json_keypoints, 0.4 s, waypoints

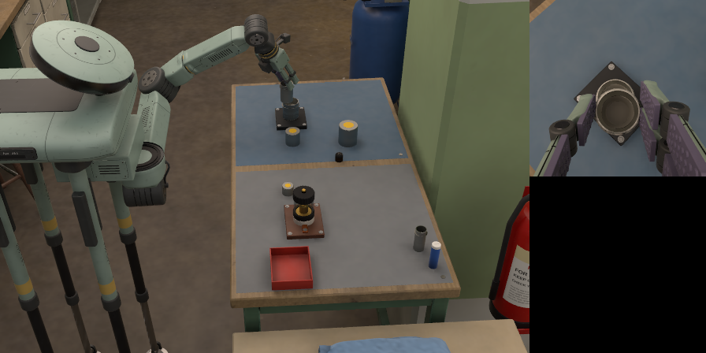R 627 413 167, 34 37 -86, 72 -69 -1, 40. Base. Camera 611 -1439 1196, -3 79 -61, 100 1 -3
{"arm": {"points": [585.7, 368.8, 270.4, 605.5, 434.1, 167.3, 648.6, 392.6, 166.7]}, "base": [0.0, 0.0, 0.000]}

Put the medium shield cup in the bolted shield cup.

{"arm": {"points": [592.5, 378.9, 271.1, 617.3, 439.6, 167.8, 651.4, 406.2, 167.4]}, "base": [-0.6, 0.1, 0.000]}
